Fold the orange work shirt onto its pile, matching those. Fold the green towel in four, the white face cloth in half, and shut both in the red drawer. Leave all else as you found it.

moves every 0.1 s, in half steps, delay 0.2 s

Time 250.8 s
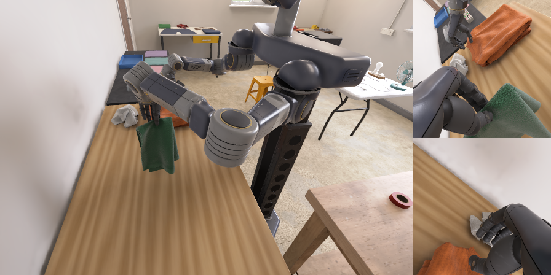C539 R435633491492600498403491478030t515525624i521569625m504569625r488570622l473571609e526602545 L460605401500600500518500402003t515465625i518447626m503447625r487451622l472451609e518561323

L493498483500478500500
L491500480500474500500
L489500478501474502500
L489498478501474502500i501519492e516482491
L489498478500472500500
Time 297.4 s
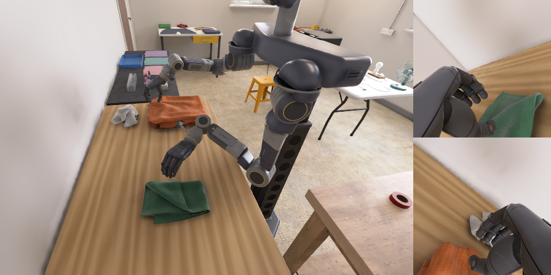C539 R435633492492600498403491478030t515525624i521569625m504569625r488570622l473571609e525601545 L472650380470586458549552570035t515478625i521429625m504428625r487428622l472425609e562644375

hold
hold
hold
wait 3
L507500503498504501500t500505500i500495500m500495500r500495500l500495500
L510504508497508502500
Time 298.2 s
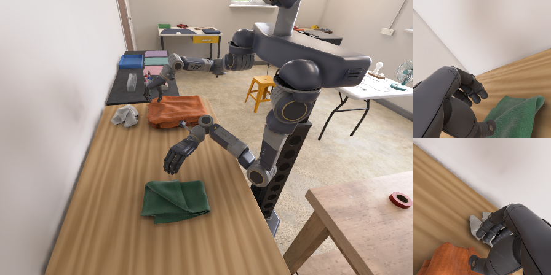C539 R435633492492600498403491478030t515525624i521569625m504569625r488570622l473571609e525601545 L473650382467582453547557567035t515478625i521429625m504428625r487428622l472425609e562644375

L516508513496512505500
L519512516495516506500
L520516515495520506500
L521518512493522507500
L519518509493522507500
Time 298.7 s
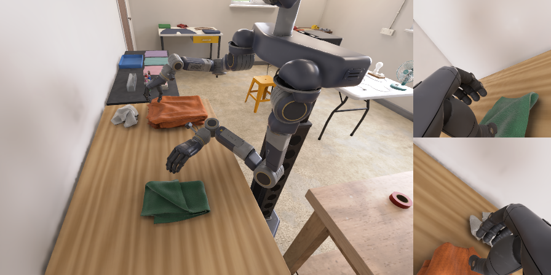C539 R435633492492600498403491478030t515525624i521569625m504569625r488570622l473571609e525601545 L477652385458579455553562558045t515483625i521424625m504423625r487423622l472420609e573644374

L515520507493522507500
L511522502495520506500
L510526498496516505500
L510530498498514504500
L509530496498514504500
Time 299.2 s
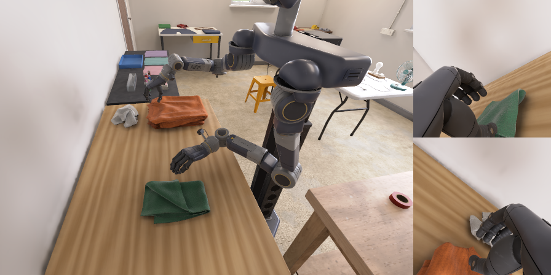C539 R435633491492600498403491478030t515525624i521569625m504569625r488570622l473571609e525601545 L479657387446574459559567545045t515483625i521424625m504423625r487423622l472420609e586642373

L507528495498516504500e537488504
L505528494498516504500
L503526490500512503500
L498524490500508503500
L489520488
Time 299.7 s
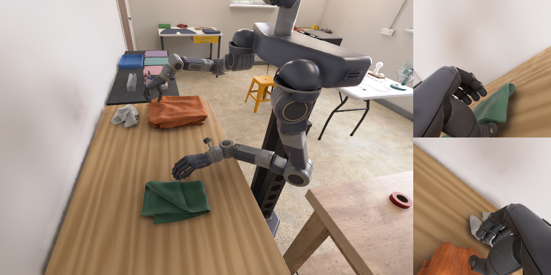C539 R435633492492600498403491478030t515525624i521569625m504569625r488570622l473571609e525602545 L481666386438571466562570534045t515483625i521424625m504423625r487423622l472420609e597639373

L482514488
L478506486
L477502484
L475500486
L476498487
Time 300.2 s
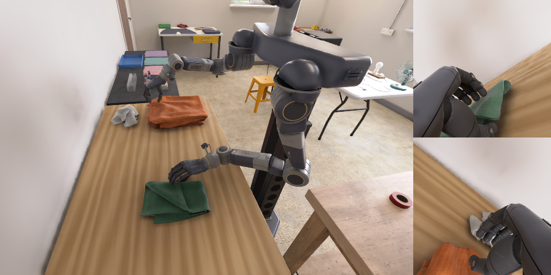C539 R435633492492600498403491478030t515525624i521569625m504569625r488570622l473571609e525602545 L475669383437570467562571533045t515483625i521424625m504423625r487423622l472420609e594640374

L482498488
L486498490
L490500492
L495500496
L499498498
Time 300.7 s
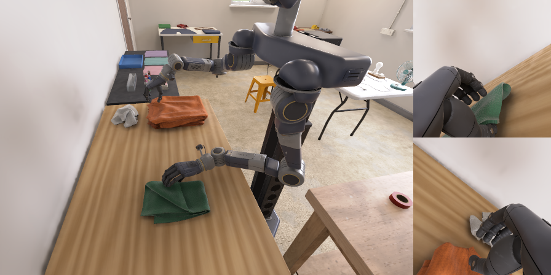C539 R435633491492600498403491478030t515525624i521569625m504569625r488570622l473571609e525602545 L470669380437571467562571533045t515483625i521424625m504423625r487423622l472420609e590641375

hold
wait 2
L502494499t500493500i500505500m500505500r500505500l500506500
L504490499
L504488499t500494500m500505500r500505500l500506500
L504488499t500495500i500504500m500505500r500505500l500506500
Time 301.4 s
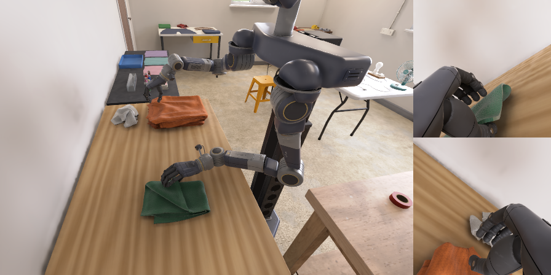C539 R435633491492600498403491478030t515525624i521569625m504569625r488570622l473571609e525602545 L469669380437571467562571533039t515480625i521426625m504426626r487425622l472424609e590641375

L504490499t500496500i500504500m500505500r500505500l500506500
L506490501t500495500i500504500m500505500r500505500l500505500
L506490501t500495500i500504500m500506500r500505500l500505500
L506492501t500495500i500504500m500505500r500505500l500505500
L507494503t500495500i500504500m500506500r500505500l500505500
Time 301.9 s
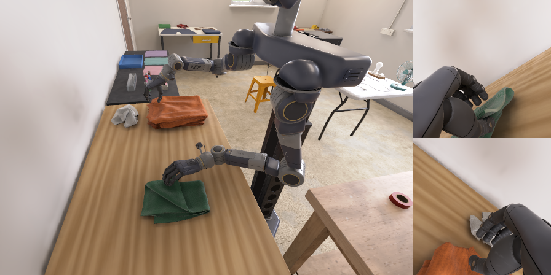C539 R435633491492600498403491478030t515525624i521569625m504569625r488570622l473571609e525602545 L470666381437570467562571533025t515472625i521432625m504433626r487433622l472432609e591641375

L507494503t500495500i500505500m500506500r500505500l500505500
Lt500495500i500505500m500506500r500505500l500505500
L504498499t500495500i500505500m500506500r500505500l500505500
L504498499t500495500i500505500m500506500r500505500l500505500
L504498499t500495500i500505500m500506500r500505500l501505500
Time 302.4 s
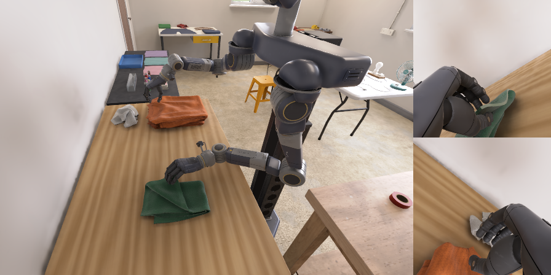C539 R435633491492600498403491478030t515525624i521569625m504569625r488570622l473571609e525602545 L471665381437571467562571533010t515466625i521439625m504442626r487440622l472440609e592641374

Lt500494500i500505500m500506500r500505500l501505500
Lt500493499i500506500m500507499r500506500l500505500
Lt500492499i500507499r500506500l500505500
Lt500496498i500508498r500505500
Lt500493498m500504498
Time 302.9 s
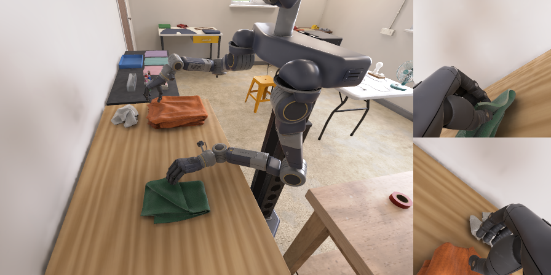C539 R435633491492600498403491478030t515525624i521569625m504569625r488570622l473571609e525602545 L472664381437571467562571533002t515463626i521444627m504449627r487449622l472448609e592641374

Lt501487496i499507498m501506497
Lt502481494i499508497m501507496
Lt502478492i498510496m501508496
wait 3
L502492496502498496500
L500484493506496491500
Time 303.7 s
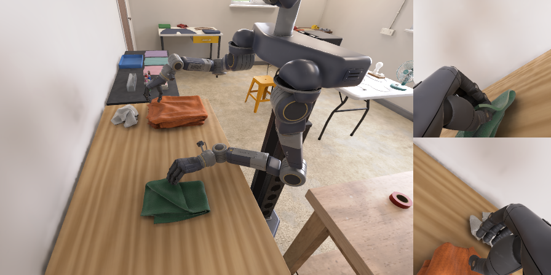C539 R435633491492600498403491478030t515525624i521569625m504569625r488570622l473571609e525602545 L472664381437571467562571533000t514463626i520446626m504449627r487453622l472451609e592641374

L497474485510494486500
L495470479510492483500
L493470476511490480500
L490474472514490478500
L489480471514490478500
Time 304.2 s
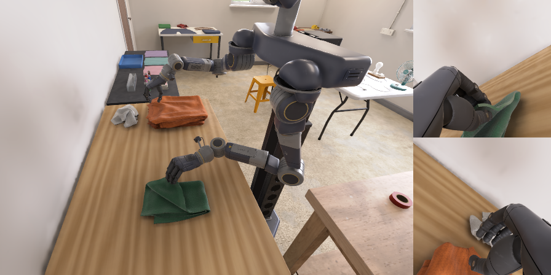C539 R435633492492600498403491478030t515525624i521569625m504569625r488570622l473571609e525602545 L471659378448579469568561541000t514463626i520447626m504449627r487453622l472451609e588642376

L486484470515490480500i500510496
L484486467515490480500
L483488465515490480500
L483492465515490480500
L483494465517490478500
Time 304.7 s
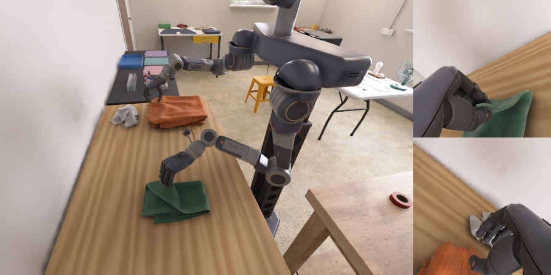C539 R435633491492600498403491478030t515525624i521569625m504569625r488570622l473571609e525602545 L467655370468592476573540555000t514463626i521447626m504449627r487453622l472451609e574644376

L483498465518490480500
L483502465518490480500
L483508465517490483500
L481510467517490483500
L483514465517490483500
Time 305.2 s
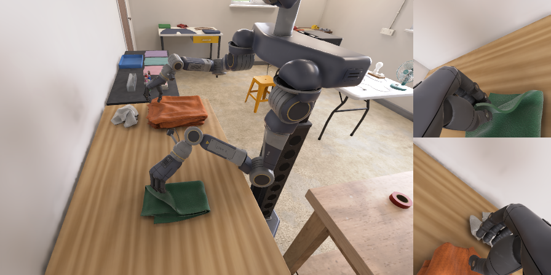C539 R435633491492600498403491478030t515525624i521569625m504569625r488570622l473571609e525602545 L463655363486598488573518566000t514463626i521447626m504449627r487453622l472451609e560644375

L484516467517490483500
L485518469517490483500
L484518470517492483500
L485520472517492486500
L488524472517492486500
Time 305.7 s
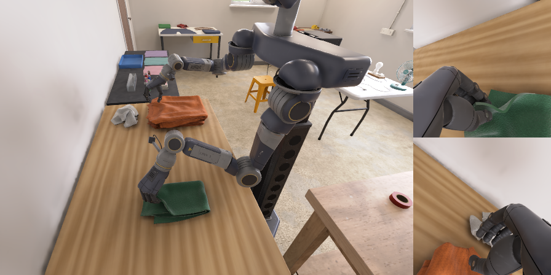C539 R435633491492600498403491478030t515525624i521569625m504569625r488570622l473571609e526602545 L458659355503600504568495573000t514463626i521447626m504449627r487453622l472451609e546641372

L489526474517494486500t503479493
L488526476516494488500
L491524480513494491500
L494518485510494490500
L499512491508496494500
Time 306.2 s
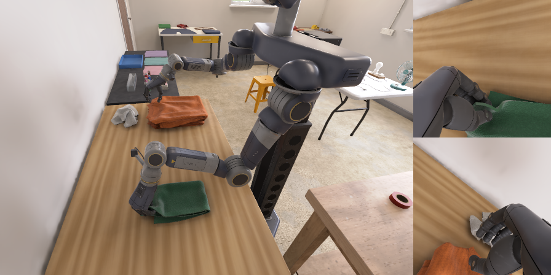C539 R435633491492600498403491478030t515525624i521569625m504569625r488570622l473571609e526602545 L455666348516596521561473575000t514463626i521447626m504449627r487453622l472451609e536636369

L500508493505498497500
L499504496
hold
L503500500
hold
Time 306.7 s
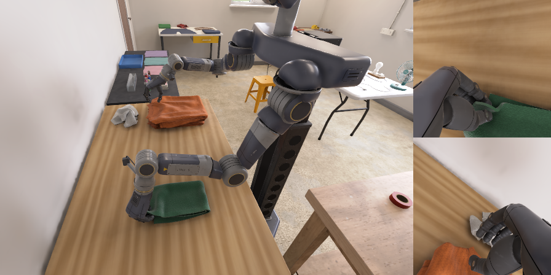C539 R435633491492600498403491478030t515525624i521569625m504569625r488570622l473571609e526602545 L453669346521594528557465575000t514463626i521447626m504449627r487453622l472451609e532634367

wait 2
L502494499497500502500t503482494i499507498m501505497r500497500l499498501
L503490500495500503500t502497498i500494500m500492499r500489501l498491502
L503490500495500503500t501514499i500486500m500480499r498472502l498479501
L504490499495500503500t501521499i500481500m500477499r499474500l501473499
L503488500495500506500t500521499i500480499r501483499
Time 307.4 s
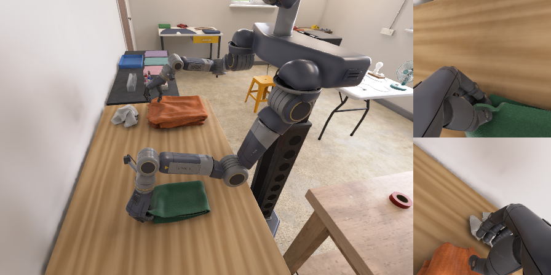C539 R435633491492600498403491478030t515525624i521569625m504569625r488570622l473571609e526602545 L454668346519595525557468576003t514462625i521444626m504445626r487446622l471445611e533635368

L503490500495500506500t500511499i500488499m500491499r502493498l502491499
L503490500495500503500t500503500l501497500
L503490500495500503500i500499500
Ll500499500
L502498499
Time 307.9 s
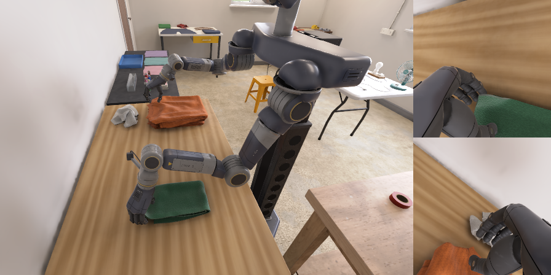C539 R435633491492600498403491478030t515525624i521569625m504569625r488570622l473571609e526602545 L454666346515597521558474577046t515484624i521423625m504424625r488423622l472421610e535636368

hold
hold
L504490499495502503500
L507476503492506506500
L507456507491508509500
L507440510490510510500
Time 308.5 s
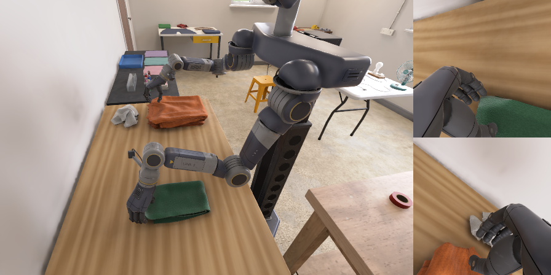C539 R435633491492600498403491478030t515525624i521569625m504569625r488570622l473571609e526602545 L454664346513598517560478577045t515483625i521423625m504423625r488423622l472421610e536636369

L508442511490518510500
L508452514491524509500
L508456521494526509500
L506454530494528509500
L506450537494528509500
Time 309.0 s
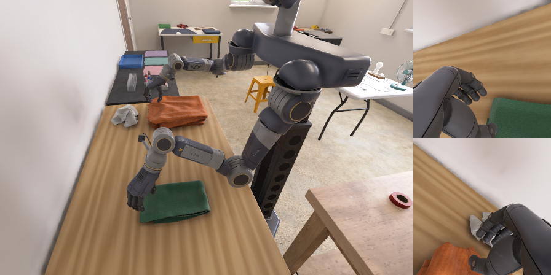C539 R435633491492600498403491478030t515525624i521569625m504569625r488570622l473571609e526602545 L455649350506600506575492566045t515483625i521423625m504423625r488423622l472421610e538637369

L506446543495526511500
L505446545495524511500
L505446545496524508500
L505444545496522508500
L506446543496520508500
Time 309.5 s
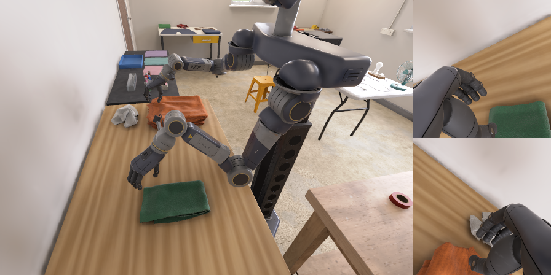C539 R435633491492600498403491478030t515525624i521569625m504569625r488570622l473571609e526602545 L456635362497600501589502546045t515483625i521423625m504423625r488423622l472421610e537637370

L505456538496518505500
L506466530498514504500
L504474519498510504500
L504482512
L503492505500502500500
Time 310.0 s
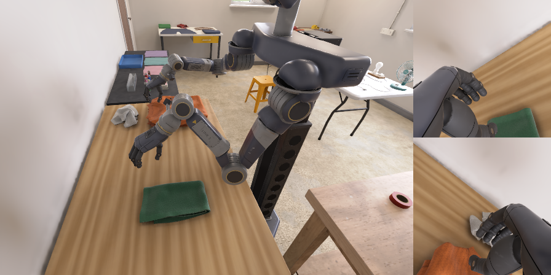C539 R435633492492600498403491478030t515525624i521569625m504569625r488570622l473571609e526602545 L456624371492600498594508532045t515483625i521423625m504423625r488423622l472421610e533635370

hold
hold
hold
B501498500
B504491500
B508480500
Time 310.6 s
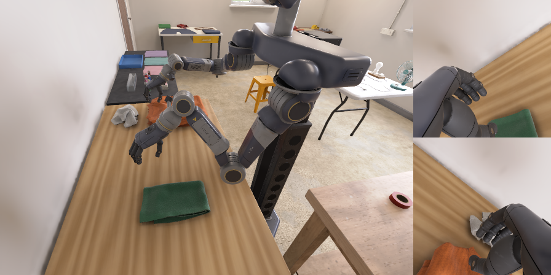C539 R435633492491600498403491478030t515525624i521569625m504569625r488570622l473571609e525602545 L456623372492600498595508531045t515483625i521423625m504423625r488423622l472421610e532635371

B512469500
B515460499
B518453499
B520447500
B522443500
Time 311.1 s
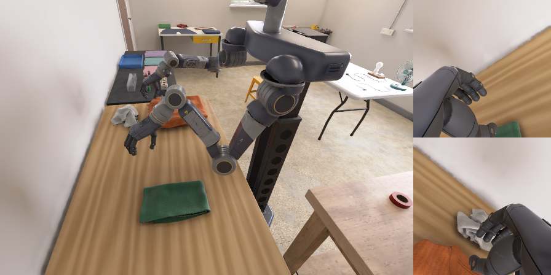C539 R424633507492600498403491478030t515525624i521569625m504569625r488570622l473571609e515602561 L445623388492600498595508531045t515483625i521423625m504423625r488423622l472421610e521635386

B523441499
B524440499
B524441500
B522443500
L503498498 B520448499
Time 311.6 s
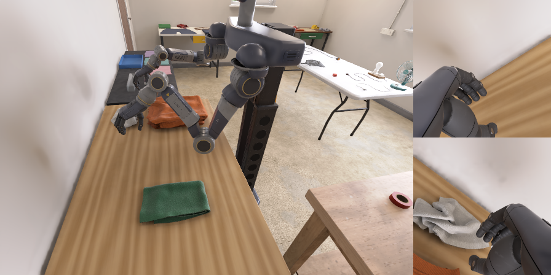C539 R407633534492600498403491479030t515525624i521569625m504569625r488570622l473571609e500602584 L428623414492600498595508531045t515483625i521423625m504423625r488423622l472421610e506635409

B517455499
B515463500
B511471500
B507481500
B503492500
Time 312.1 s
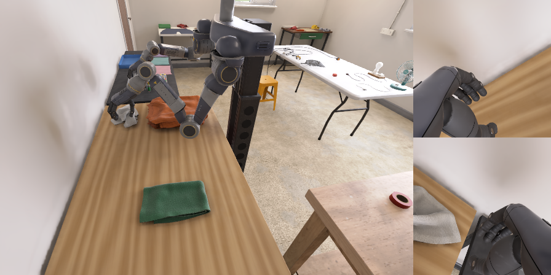C539 R391633557492600498403491479030t515525624i521569625m504569625r488570622l473571609e484602608 L413623437492600497595508531045t515483625i521423625m504423625r488423622l472421610e490635433

hold
hold
hold
hold
hold
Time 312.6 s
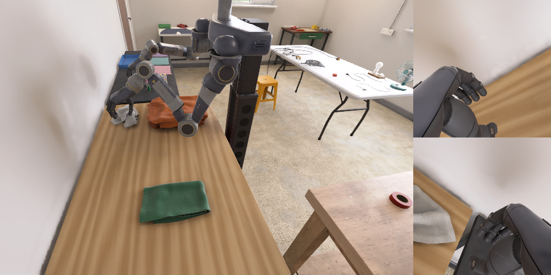C539 R390632558491600498403491479030t515525624i521569625m504569625r488570622l473571609e481601612 L411623439492600498595508531045t515483625i521423625m504423625r488423622l472421610e487635437

hold
hold
hold
hold
R499500498500496500500 L495500511500506500500t500497500i500502500m500502500r500502500l500501500
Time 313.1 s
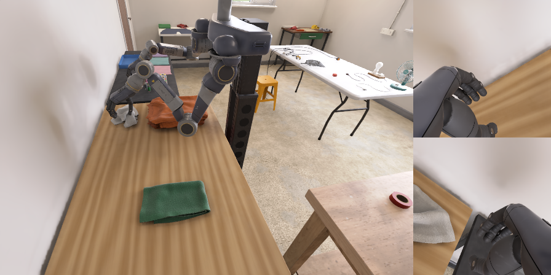C539 R390633559492600498403491479030t515525624i521569625m504569625r488570622l473571609e481602612 L411623440492600498595508531045t515483625i521423625m504423625r488423622l472421610e486635438

R493500497500490500500 L484502526500512500500t500495500i500505500m500504500r500505500l500504500
R488500496500486500500 L473506541500520500500t500495500m500504500
R484502494502482499500 L464508550499526498500t500495500i500504500m500504500r500505500l500504500
R481504491502478499500 L460510555500530497500t500496500i500504500m500504500r500504500l500504500
R483504490502478499500 L461510556502530499500t500496499i500502500m500501500l500504500
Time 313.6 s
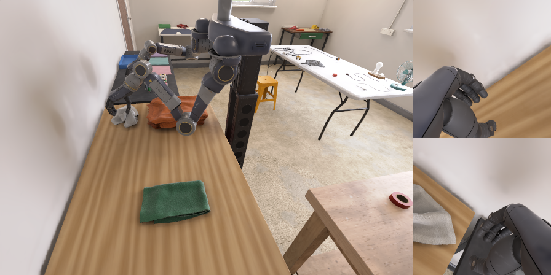C539 R387633558492600498405492469030t515525624i521569625m504569625r488570622l473571609e478600612 L405624448493600498598507517035t515478625i521428625m504428625r488428622l472425610e484633439

R484502492500478500500 L463510555501530502500t500498500i500502500m500502500l500502500
R484502492500478500500 L464510553500530500500t500496499m500501500l500501500
R486506490502478499500 L464512550500530500500t500501500
R486506490500478497500 L464514550502530499500t500496499i500502500
R486506490500478497500 L464514550502530499500t500502500i500501500
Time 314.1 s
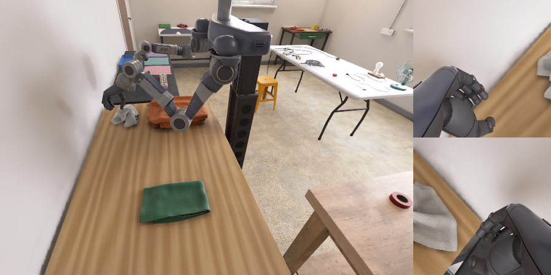C539 R382635556494600497413493451030t515525624i521569625m504569625r488570622l473571609e474599611 L395627462494600500599506491028t515474624i521431625m504430625r488431622l472428610e479630440

R486506490502480499500 L466514549500530500500
R486508490502480499500e473492490 L466516549500530500500i500499500
R485508489502480499500 L464518550500528500500
R486508488502480499500 L463518548500528500500
R488510486502480499500 L465520547499530498500
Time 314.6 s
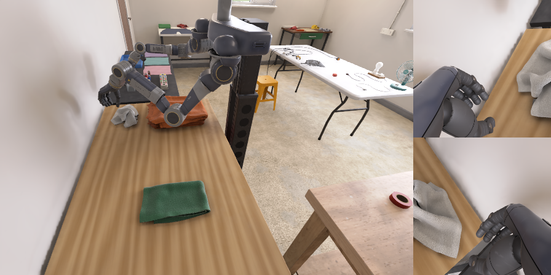C539 R377638554497600497426496433030t515525624i521569625m504569625r488570622l473571609e466597608 L384632477496600501592504461029t515475624i521431625m504431625r488431622l472428610e471623443

R488512486502480499500 L465522544499530498500
R487512485502480499500 L465524544500530500500
R487512485502480499500 L467524543500530500500
R490512485503480498500 L468524542499528498500
R491510487502482499500 L474522536499524498500
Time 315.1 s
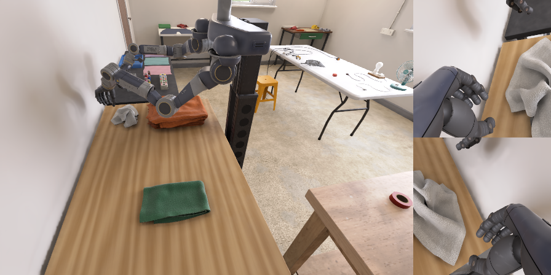C539 R373641551499600498440498420030t515525624i521569625m504569625r488570622l473571609e458597603 L373639490499600501577501436029t515475624i521431625m504431625r488431622l472428610e462613448

R494508487502486499500 L480518527500518500500
R497506492503492500500 L489512515500512500500
R499502496501494502500 L494506509500508500500
R502500496 L500500503501504502500
L503498500501502502500
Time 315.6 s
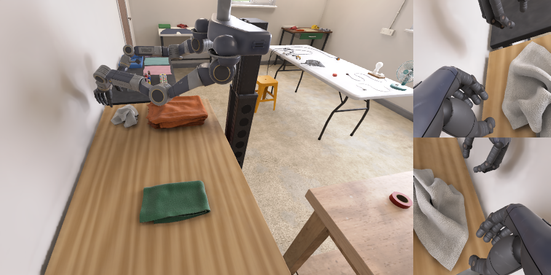C539 R371644548500600500449500414030t515525624i521569625m504569625r488570622l473571609e454597599 L368644497501600500566499425029t515475624i521431625m504431625r488431622l472428610e457603453

hold
hold
L504500499
R502508499e494502499 L504508499e498506501
R502522499e494518499 L503522498e497520500
R503538500e496536498 L503538498e498534501
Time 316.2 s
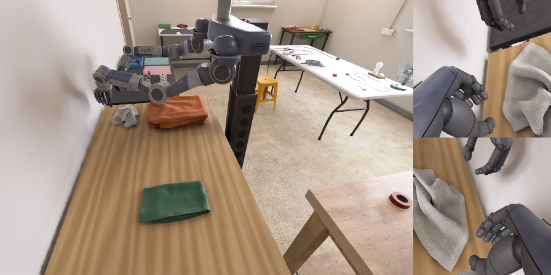C539 R371644548500600500450500413030t515525624i521569625m504569625r488570622l473571609e453598599 L368644498500600500565500424029t515475624i521431625m504431625r488431622l472428610e456603453

R502548499e497546495 L503548498e500538503
R502548499e497546495 L504548499e500538503
R503540498e497542495 L503542498e498536501
R504536499e496538498 L503536498e497534502
R504536499e496538498 L503536498e497534502
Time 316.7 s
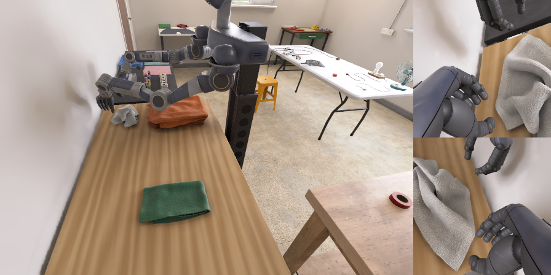C539 R370655548500600500450500413030t515525624i521569625m504569625r488570622l473571609e453607599 L368655498500600500565500424029t515475624i521431625m504431625r488431622l472428610e456612453

R502532499e496538498 L504532499e496534501
R502518499e494528499 L504518499e496526501
hold
L503496498
hold
